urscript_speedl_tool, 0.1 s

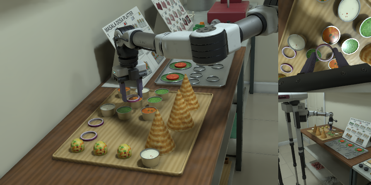R -78 558 1218, -1 100 0, 90 1 44, 52. Base. Camera 631, -4 41 91, 100 10 0

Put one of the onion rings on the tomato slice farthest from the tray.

speedl(in_tool([0.148, 0.183, -0.006, 0.00, 0.00, 0.00]), a=5)
rq_move(139)
set_base([0.000, 0.000, 0.00])
